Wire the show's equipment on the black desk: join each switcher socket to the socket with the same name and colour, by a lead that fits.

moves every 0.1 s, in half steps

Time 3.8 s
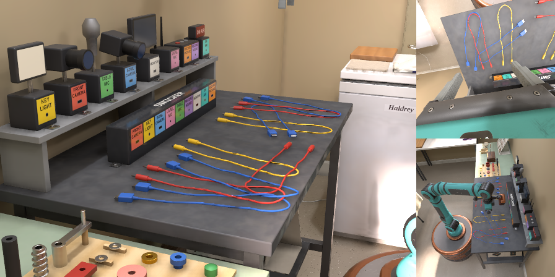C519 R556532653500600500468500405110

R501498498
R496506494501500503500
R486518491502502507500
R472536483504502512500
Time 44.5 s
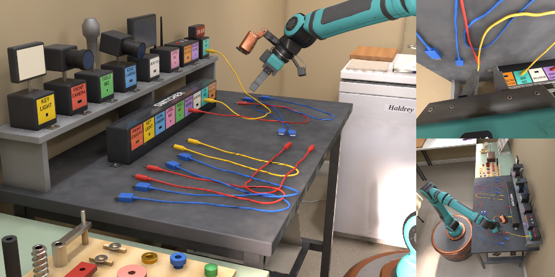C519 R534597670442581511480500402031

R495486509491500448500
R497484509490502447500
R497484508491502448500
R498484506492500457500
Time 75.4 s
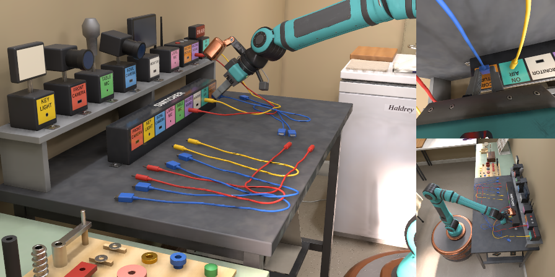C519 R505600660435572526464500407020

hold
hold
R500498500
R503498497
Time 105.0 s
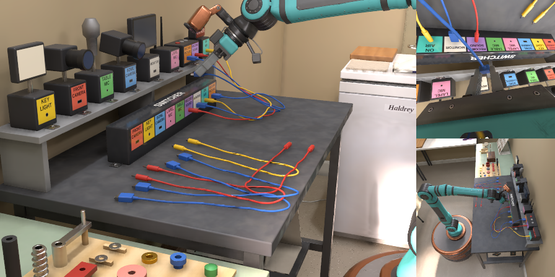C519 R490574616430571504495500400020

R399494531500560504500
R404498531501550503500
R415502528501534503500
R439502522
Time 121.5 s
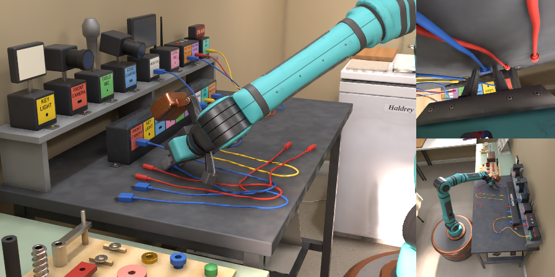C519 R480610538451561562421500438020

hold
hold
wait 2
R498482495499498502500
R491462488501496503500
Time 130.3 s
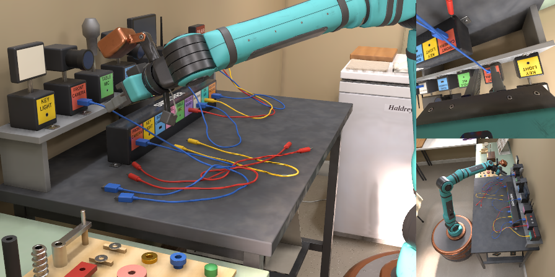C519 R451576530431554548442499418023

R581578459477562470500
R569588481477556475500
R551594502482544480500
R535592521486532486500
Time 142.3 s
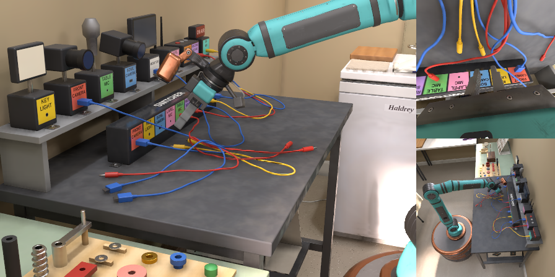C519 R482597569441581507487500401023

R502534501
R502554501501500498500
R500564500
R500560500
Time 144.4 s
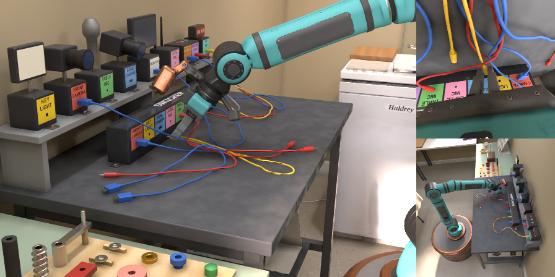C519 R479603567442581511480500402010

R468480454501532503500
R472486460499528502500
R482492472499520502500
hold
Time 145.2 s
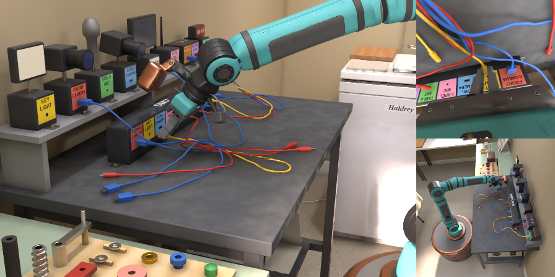C519 R473600560445580522463500407010

R501498503
R497498503
R494498504
R490500505
R490498505
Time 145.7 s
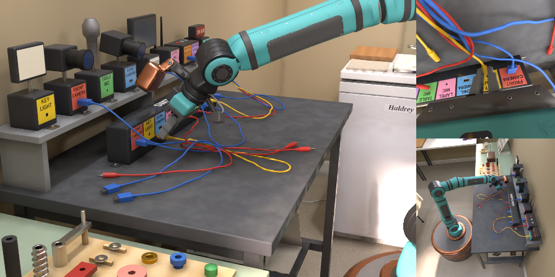C519 R472601560445581522463500407010

R489498507
R489498507
R489498507
R489498507
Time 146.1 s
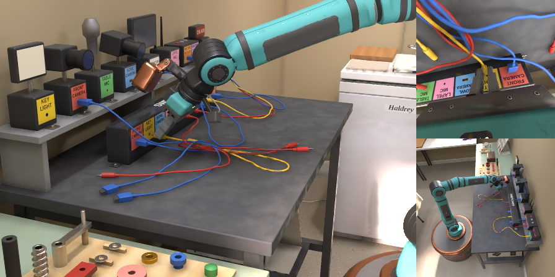C519 R470601561445581522463500407010

R490496505
R490496505
R492498505
R492498505
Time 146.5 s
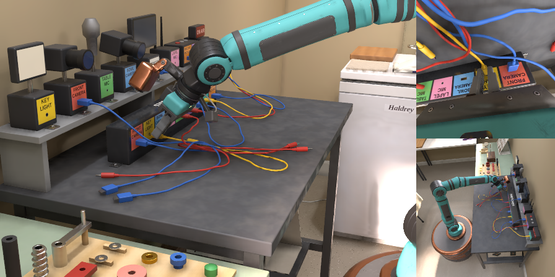C519 R469601561445581522463500407010

R492498505
R489500507
R490500505
R487500506
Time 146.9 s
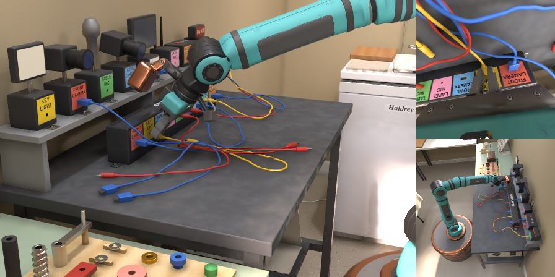C519 R468601562446581521463500407010

R485500505
hold
R487498506
hold
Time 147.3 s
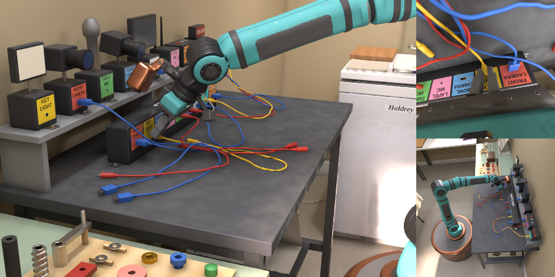C519 R468601562447582521463500407010

hold
R485500505
R483500506
R480500508
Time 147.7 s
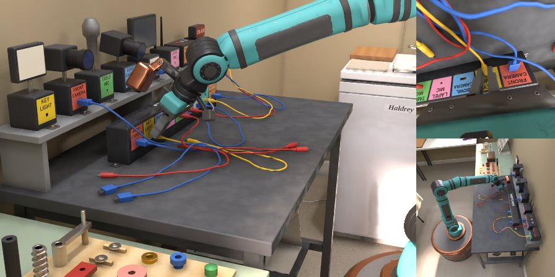C519 R468601562447582521463500407010

R478500509
hold
hold
R485504507
hold
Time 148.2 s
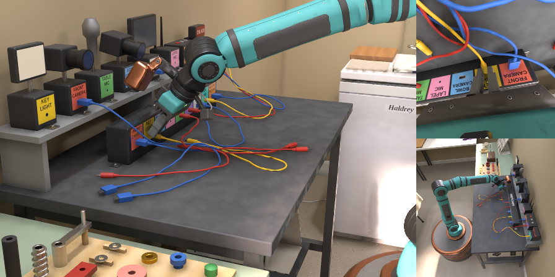C519 R466600562446582521463500407010

hold
R485506507
R483506506
R480508508
R478508509
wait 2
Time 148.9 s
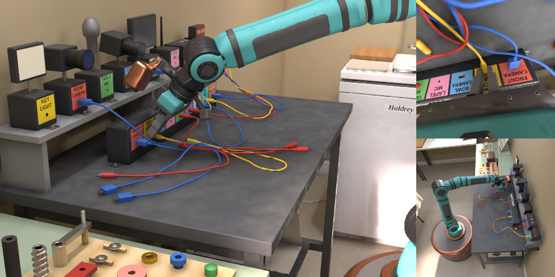C519 R466600563446582521463500407010

R480510508
R478512509
hold
R475512510
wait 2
R480512508
R485512505
R490512503
R495512502
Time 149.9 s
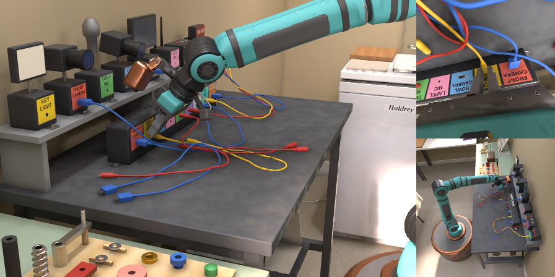C519 R466600563446582521463500407010

hold
hold
hold
R499506502
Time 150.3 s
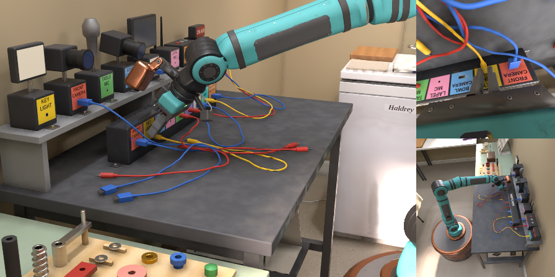C519 R466600563445581522463500407010

R506502500
R518500496
R532502495501498498500
R545510506497496490500
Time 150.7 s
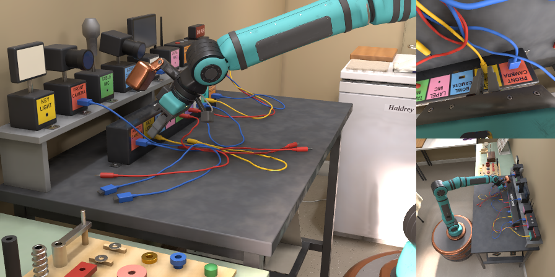C519 R467601562444580522464500407010

R552520521494492481500
R542530537491490478500
R532538541492488476500
R521538531494492483500
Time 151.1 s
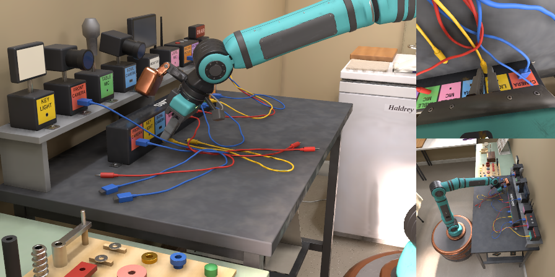C519 R474605566452586516468500405010

R513534517497496490513
R508522507
hold
R504502501
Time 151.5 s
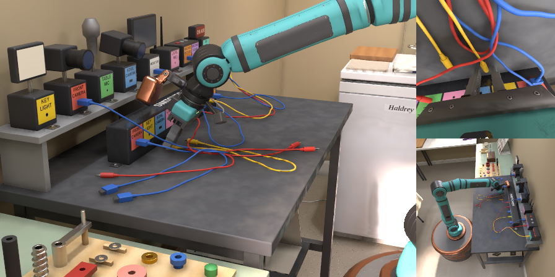C519 R475610568456588514470500405023

hold
hold
R503498499500496504500
R505500498503492510500
R507500498503490514500
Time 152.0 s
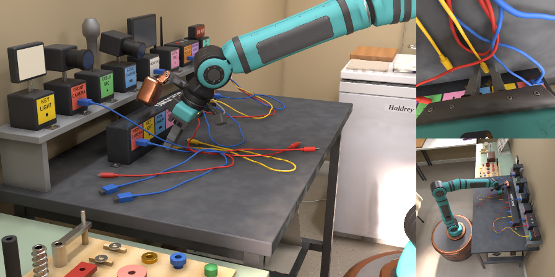C519 R476610568454588514471500404023

R509500499505488517500
R509500499505488517500
R509500499505490517500
R507498498
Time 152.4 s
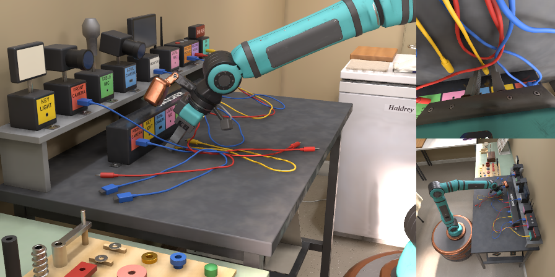C519 R477611568445583513477500403023

R505498498502496507500
hold
R502498501499498502477
hold
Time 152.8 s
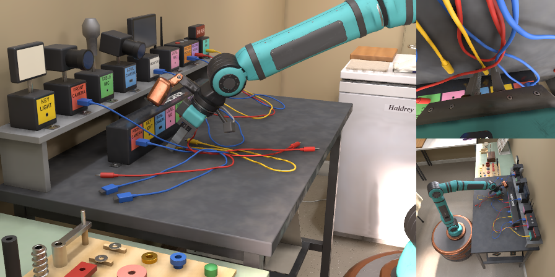C519 R477611568443581513479500402013

hold
hold
hold
hold
R501480496500506500500
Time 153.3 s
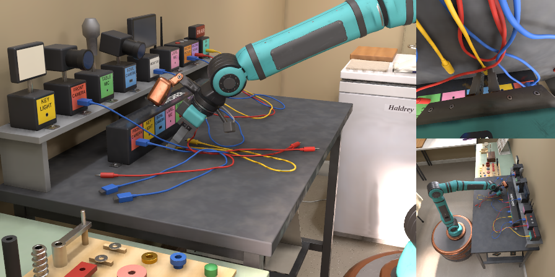C519 R477611568442581512479500402010

R498464493500510500500
R497454486499518502500
R495458483501524503500
R497470486501520503500
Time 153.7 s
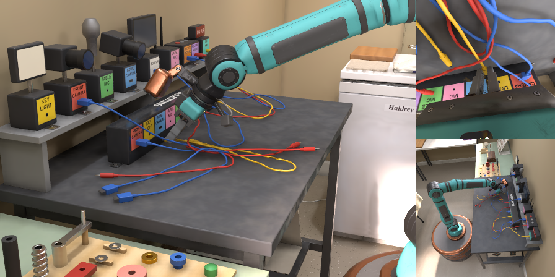C519 R476605566443581518470500405010

hold
hold
hold
hold
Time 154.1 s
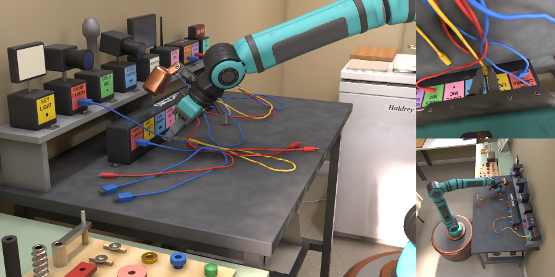C519 R476604565444580520467500406010

R495492490499502502500
R490486479501504503500
R486482469501506503500
R486480467501506503500
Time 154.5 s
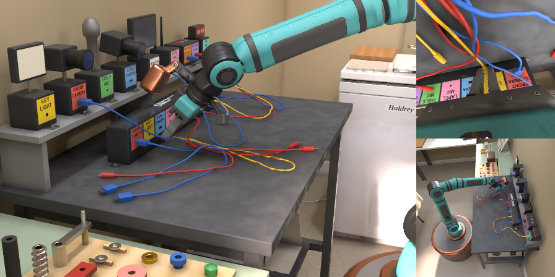C519 R474602562443580522465500406010

R491486478
hold
hold
hold
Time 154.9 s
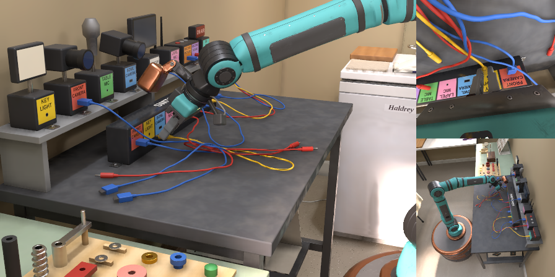C519 R473601560443579522463500407010

hold
R500496500
R497496503
R492496504499500502500
R490496505
R490496505
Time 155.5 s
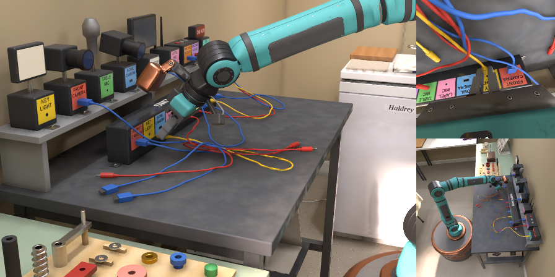C519 R472601560443579522463500407010

R490496505
R490496505
R489496507
R489498507
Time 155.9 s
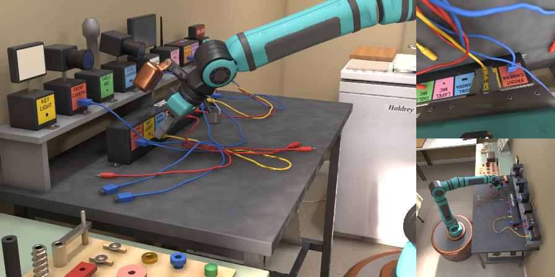C519 R470600561443579522463500407010

R489498507
R492498505
hold
hold
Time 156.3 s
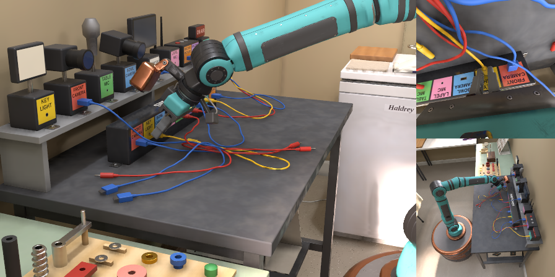C519 R469601561443579522463500407010

hold
R497496503
R494496504
R492498505501500503500
R490498505
R488500504
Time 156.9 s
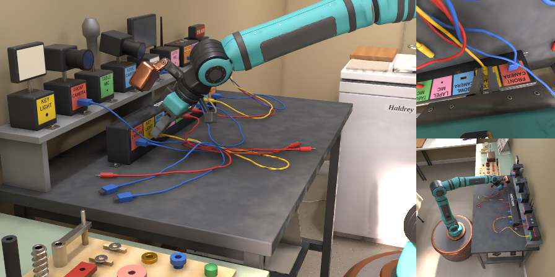C519 R468600562443579522463500407010

R488500504
R487500506
R485500505
hold
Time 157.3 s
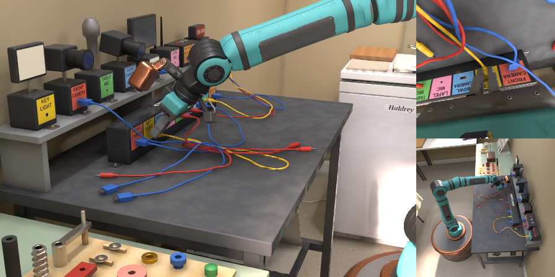C519 R468600562444580522463500407010

hold
hold
R492500504
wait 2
R498498499
R504498500
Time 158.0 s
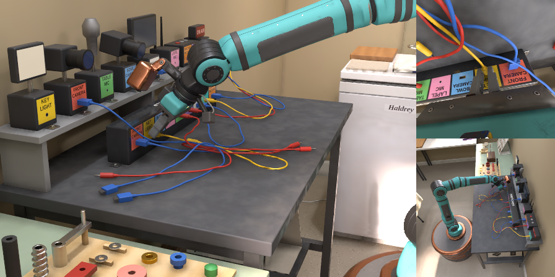C519 R467600562443579523463500407010

R505498498
hold
hold
R504498500500500500510
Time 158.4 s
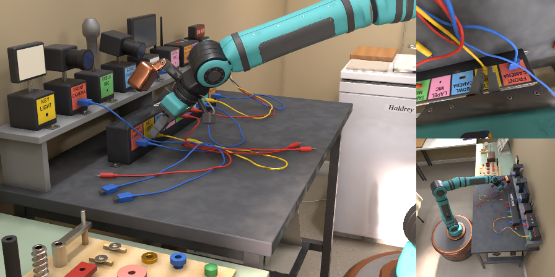C519 R467601562442578523463500407010

hold
R504496500
hold
R504494500
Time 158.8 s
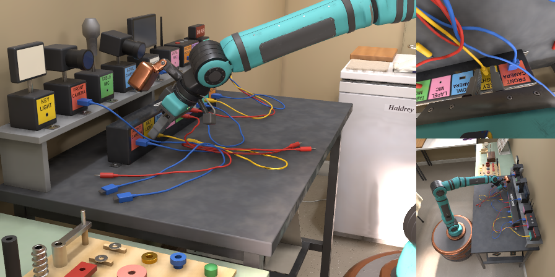C519 R467601562442579523463500407020

R512482496500498500500
R522464491501496503500
R534442476502492505500
R539432459503488510508
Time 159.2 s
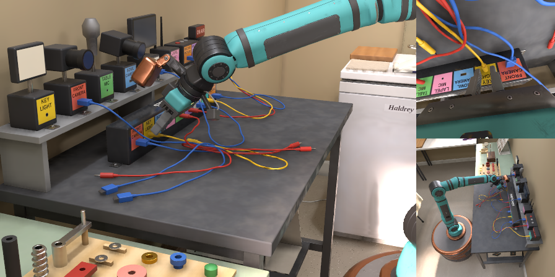C519 R470597561441578522465500406020

R524436428502482511500
R505450400503478514500
R483468377503474516500
R471482366505472517500
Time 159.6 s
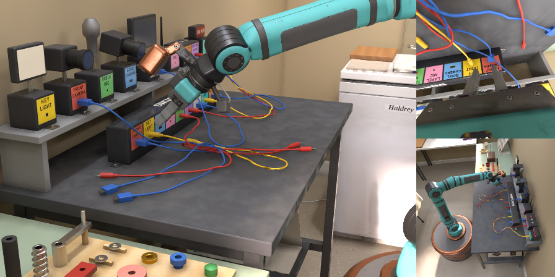C519 R472588547434573517475500403028

R458494365502472518500
R447502376503474516500
R433516405501480513500
R422526435500484511500
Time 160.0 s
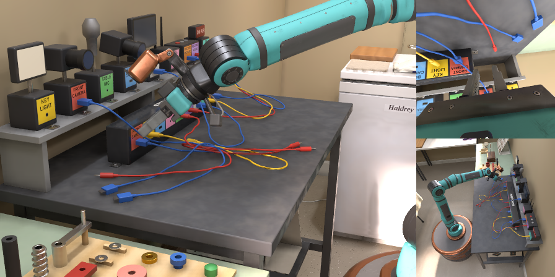C519 R464588527426567509489501401028

R415534465499490508500
R415536482500492506500
R426532492
R440526495499496504500
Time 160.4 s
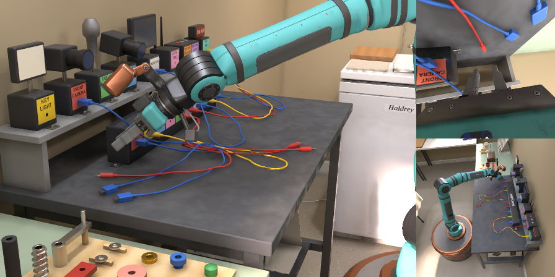C519 R450594522424564505494501400028

R462514499499498504500
hold
hold
hold
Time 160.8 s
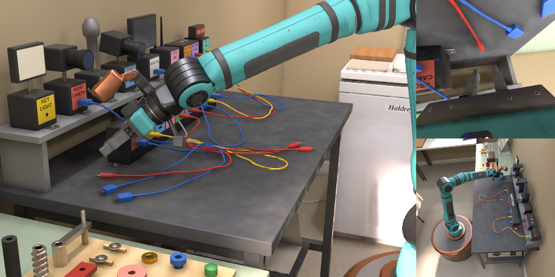C519 R445596522423563504495500400028

hold
R502516501500496500500
R502534501500492500500
R502554501500490500500
R502562501500488500500
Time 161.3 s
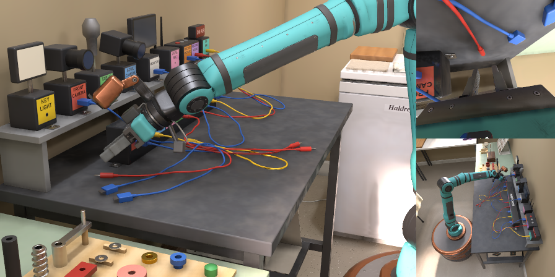C519 R445600522423563502498500400028

R502560501
R502548501500494500500
R504530501
R504514501
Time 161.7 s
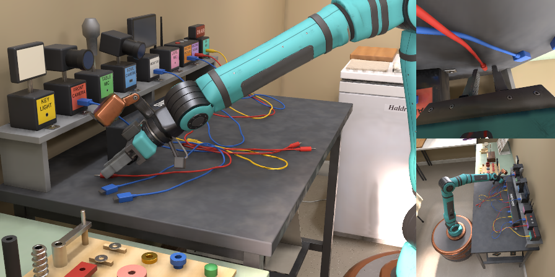C519 R445609522423563499502500400028

hold
R502498501500500500471
hold
hold
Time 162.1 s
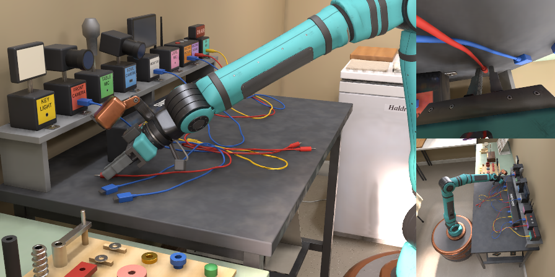C519 R445610522423564499502500400011

hold
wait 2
R511478500500502500500
R520456499499504502500
R530426498499508502500
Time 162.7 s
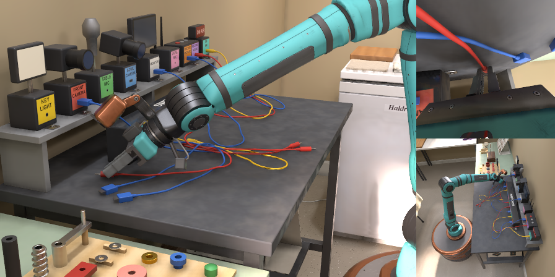C519 R446608522423564499501500400010

R538408501500512500500
R544396514500516500500
R547392534500520500500
R547390564500522500500
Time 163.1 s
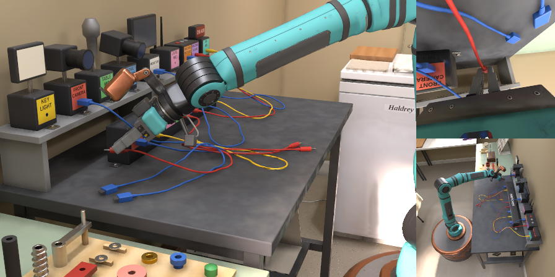C519 R452594523423563505493500400010

R546396589500526500500
R539408608500526500500
R531418620500528500500
R513438626499528502500
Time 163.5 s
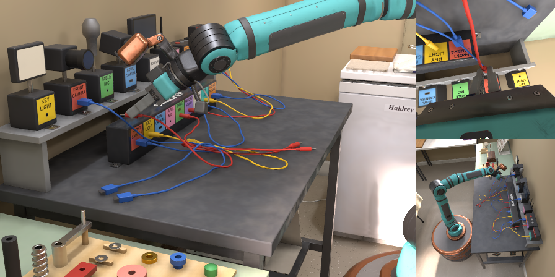C519 R458578538424563515480500402010

R498456627501528503500
R477478620501524503500
R463488606502520501500
R452498578
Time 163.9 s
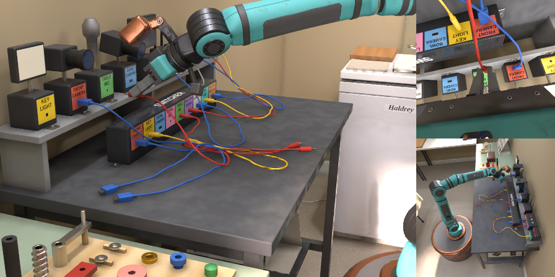C519 R456573557426563525467499406010

R451502552502508501500
R466502528
hold
hold
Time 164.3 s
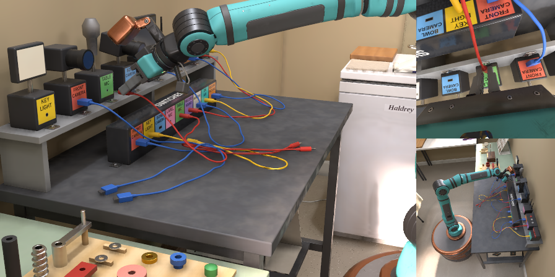C519 R449574564427563529463500407010

hold
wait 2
R499498502
R495498502
R492498505
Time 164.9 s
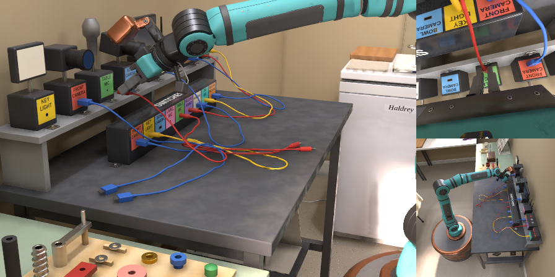C519 R449574564427562529463500407010

R490496505
R489496507
R489496507
R489498507
